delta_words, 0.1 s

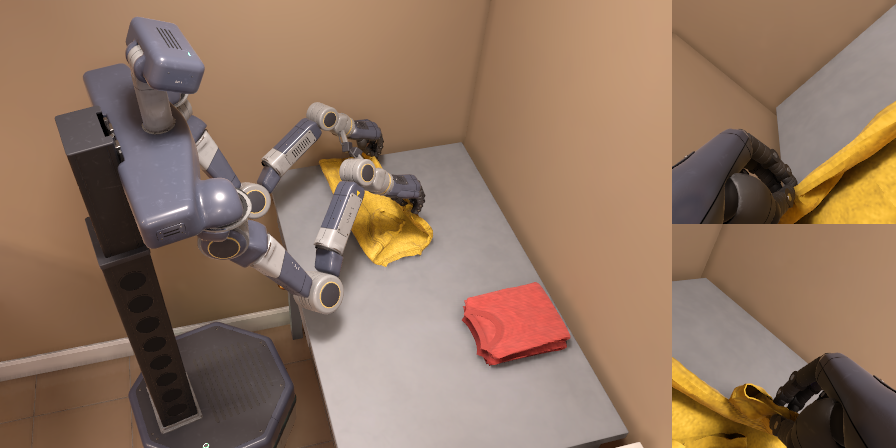R 193 1266 1264, 19 98 9, 92 -21 34, 1, tips 17 43 122, 22 59 126, 4 58 125, -13 53 121, -28 55 110. L 109 1300 1507, 16 97 16, -92 20 -32, 0, tips 16 -49 121, 22 -58 126, 4 -53 125, -13 -50 122, -27 -52 109. Base. Camera 2180, 0 73 68, 100 0 0

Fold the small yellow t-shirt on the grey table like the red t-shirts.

R left 16 down 11 near 6 tipaway 1 tipright 2 close 1t502524488i498483493m500491496r500500500l500500500 L left 11 down 7 near 3 tipaway 1 cw 1 tipright 2t500496498i499510497m500502499r500500500l500500500 B500500500
